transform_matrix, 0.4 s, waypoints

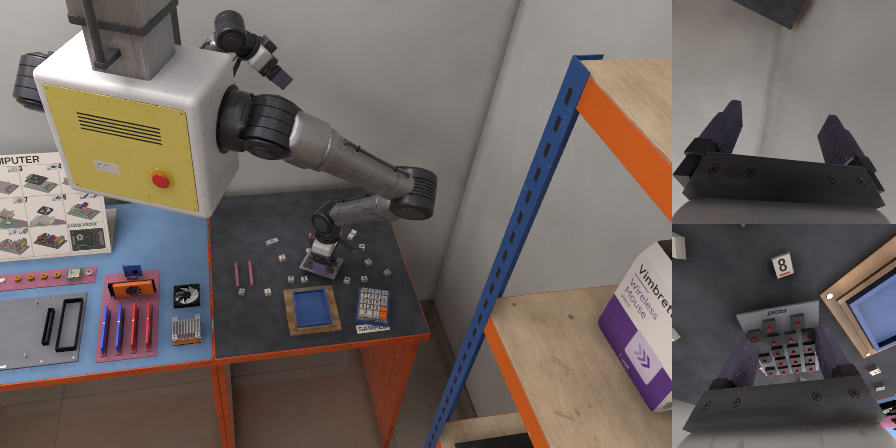R 275 -317 44, 0 0 -100, -99 14 0, 71. L 456 -118 517, 42 -53 -74, 78 62 -1, 94. Base. Camera -838 -524 1298, 71 12 -70, 23 -97 7
right matrix: -0.138 -0.990 0.000 0.275 -0.990 0.138 0.002 -0.317 -0.002 0.001 -1.000 0.044; gripper: 0.071
left matrix: -0.464 0.782 0.416 0.456 0.573 0.623 -0.532 -0.118 -0.676 -0.008 -0.737 0.517; gripper: 0.094
base: 0.000 0.000 0.000

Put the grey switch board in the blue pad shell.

right matrix: -0.521 -0.853 0.000 0.210 -0.853 0.521 0.001 -0.318 -0.001 0.000 -1.000 0.052; gripper: 0.061
